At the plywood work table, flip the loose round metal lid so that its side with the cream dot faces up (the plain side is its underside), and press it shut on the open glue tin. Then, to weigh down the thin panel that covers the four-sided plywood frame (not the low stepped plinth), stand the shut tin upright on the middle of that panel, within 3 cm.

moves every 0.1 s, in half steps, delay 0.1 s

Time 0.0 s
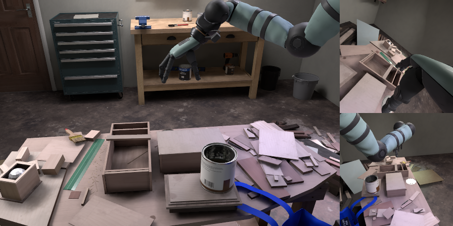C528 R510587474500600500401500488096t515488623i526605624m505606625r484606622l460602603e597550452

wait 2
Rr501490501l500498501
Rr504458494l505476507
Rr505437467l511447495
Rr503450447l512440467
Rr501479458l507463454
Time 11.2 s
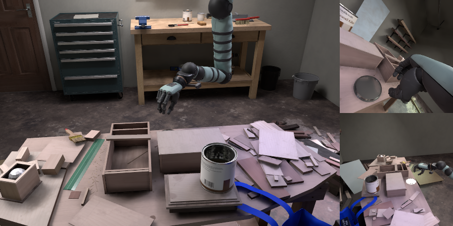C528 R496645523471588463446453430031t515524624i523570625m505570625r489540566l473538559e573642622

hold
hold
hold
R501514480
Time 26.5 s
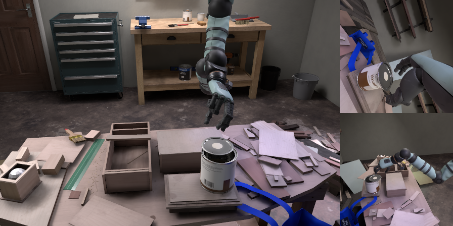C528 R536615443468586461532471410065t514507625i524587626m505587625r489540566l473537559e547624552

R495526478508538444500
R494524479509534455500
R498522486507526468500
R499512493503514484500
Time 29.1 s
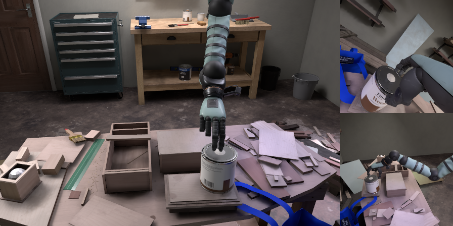C528 R538623431498596472490472404066t515506625i524587626m505587625r489540566l473537559e548618545

R512514517
R508518511
R505520504
R501522503
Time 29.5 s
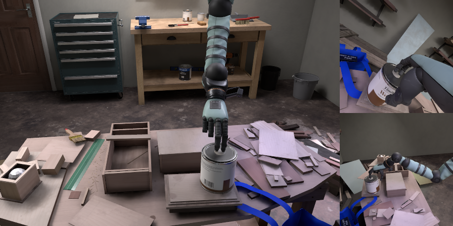C528 R540626433497596471490471405066t515506625i524587626m505587624r489540566l473537559e550621548

R500528504
R501536507
R501544507m500500502
R500552509i500499500
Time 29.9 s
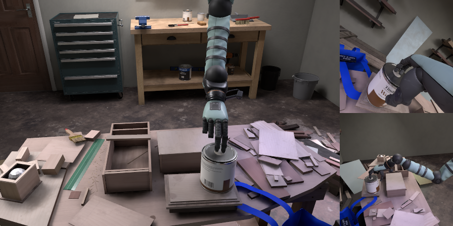C528 R540627433497594467490467406067t515507625i524588625m505588623r489540566l473537559e550622550

R502560510i500498500m500499503
R502566510m500498504
R501570512i500497501
Ri500496501m500497505
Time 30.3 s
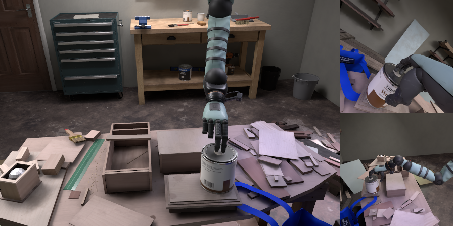C528 R540627434496593463490463408069t515507625i524590625m505590623r489540566l473537559e551625553

Rm500496505
R501568507i499494501
Ri499493501m500494506
R501566507m500494506
R501554507i499493500m500494506
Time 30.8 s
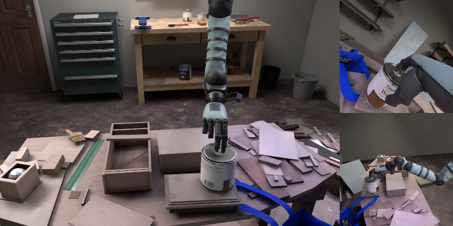C528 R540627433496593462490462408067t515507625i524589626m505589624r489540566l473537559e551625553

R500540504m500494506
R499522502i499494500
R500506500t500498500i500499500m500497504
R498492499512502493500t500494500i501508500m500503503
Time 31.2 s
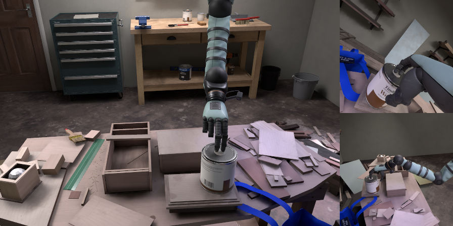C528 R540626434496594467490466406063t515506625i524583626m505587628r489540566l473537559e550623550

R497480501502506487500t500491500i501513500m500509501
R493476505487516476500t500489500i501514500m500514499
R488480512474526463500t500491500i501510500m500511497
R485492517468528456500m500506497
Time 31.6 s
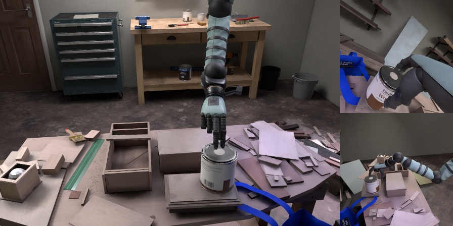C528 R539621434506592461478464410088t515495625i525598626m505598629r489540566l473537559e549625553

R482496518467528453500m500502497
R483498516469526449500
R483504516470524447500
R481510515472522448500
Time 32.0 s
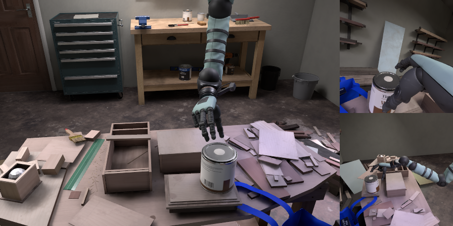C528 R536620437526573438445458427094t515492624i525601626m505601625r489540566l473537559e549632564

R481514515473520447500
R482518514474516445500
R483526512474514443500
R486532506477514442500
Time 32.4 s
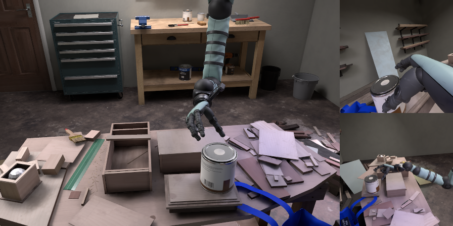C528 R533622440541545420422473444094t515492624i525601626m505601625r489540566l473537559e550636573

R490536506481512444500
R494538504486508455500
R496538500494504472500
R499524497499502488500
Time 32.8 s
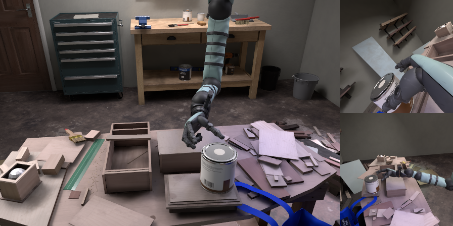C528 R531630440547516413412499453094t515492624i525601626m505601625r489540566l473537559e552638577

hold
R502500501500500500500
hold
R500500500
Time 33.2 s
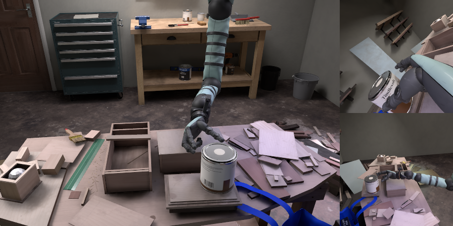C528 R531631440546516413412500453094t515492624i525601626m505601625r489540566l473537559e552638577

Rt500497499i501506497m500502499r500500501
Rt500487495i502516492m500511495r500501513l500499507
Rt500478489i503525484m500522488r499525541l499509531
Rt500475484i503523483m500523486r494571542l491545544
Rt500482487i502515488m500520486r492587519l484580521
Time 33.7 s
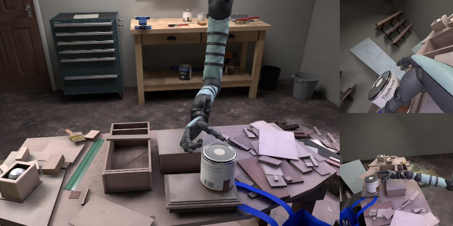C528 R531631440546516413412500453096t515477618i528621614m505618617r488551598l473540581e552638577

Ri501508493m500512491r495560497l485573494
Rr497528488
Rr499511493l497512489
Rl499505493
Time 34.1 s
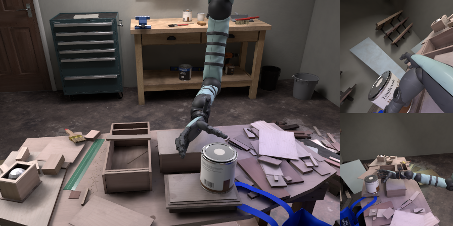C528 R531631440546516413412500453096t515464609i529632604m505633606r481631603l456621587e552638577

Rl499504495
R502502496t500502501i500498502m500498502r500499502l501497503
R510506480t500506504i499494505m500495505r501495505l501496505
R520510463m500495505
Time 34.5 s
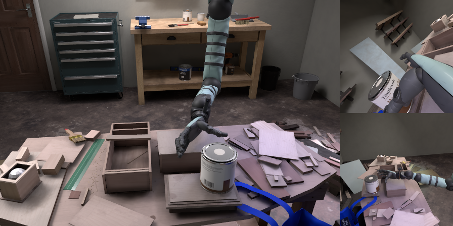C528 R531631440546516413412500453096t515464608i529631606m505632607r481632603l456621587e552637576

R526512451t500504504i499495505m500494505r501494505
R527512449t500502502i499496504m500495504r501495505
R524510456t500502501i500499500m500499500
R521506466t500508505i500496502m500497501
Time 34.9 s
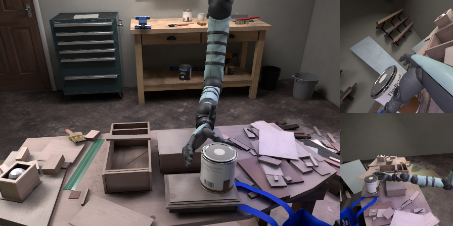C528 R537633429547515413412500453096t515470612i528625612m505625613r482625609l457618590e553634567

R514504476t499500500i500498501m500499501r500499500
R511502483t500498499
R504502491
hold
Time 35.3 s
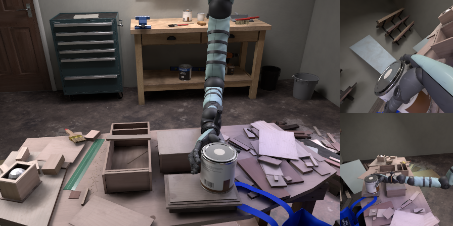C528 R540634424547516413412500453096t515470613i528622613m505624614r482624610l457618590e553632563

hold
Rt500500502m500498502r500498501l500498502
Rt500505504i500497503m500495504r501495504l501495505
Rt500509505i499494506m500491506r501492506l502492507
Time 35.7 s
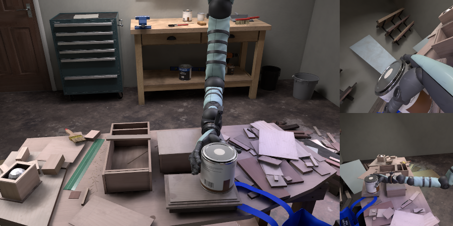C528 R540634424546516413412500453096t515471615i528622613m505622616r482622612l457616593e553632563

Rt500510505i499491507m500494504l501495504
Ri499495503m500495503r501495503l501495504
Ri500497502m500499501r500496503
Rt499500500i500494502m500498500r501495504l501495503
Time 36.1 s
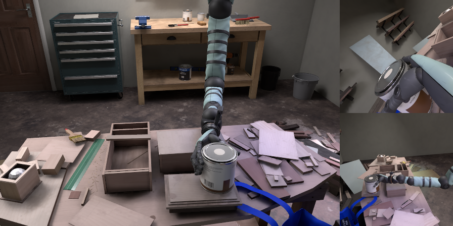C528 R539634424546516413412500453096t515482620i527615619m505615620r483614617l459609598e553632563

Rt499513505i499487505m500494501
Rt500530508i499479506m500490502r500497501
Rt500533507i499480505m500491502
Rt501489495i500504499m500504501r500502498l499503499
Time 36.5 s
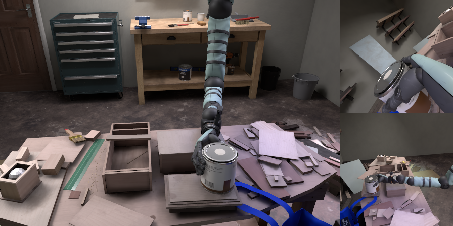C528 R539634424547516413412500453096t514489623i526609621m505609621r483610619l460605600e553632564

Rt501489494r500503498
Rt501504501i500501500m500503500r500499501l500499501
Rt500532507i500490503m500495500r500497502l501496503
Rt501550506i499481505m500490501
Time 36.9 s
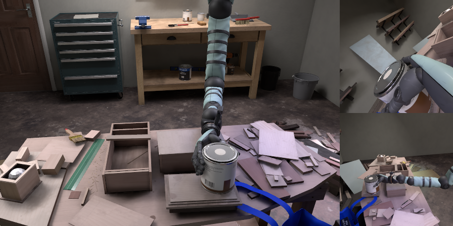C528 R539634424546516413412500453096t515492624i527611621m505612622r483611619l459606601e553632563

Rt502549500i499478504m500489501r500498501
Ri499477505r501491502
R498500499500500500500i499477505
Rt502544500i499477506m500489502
Ri499477506r500492502
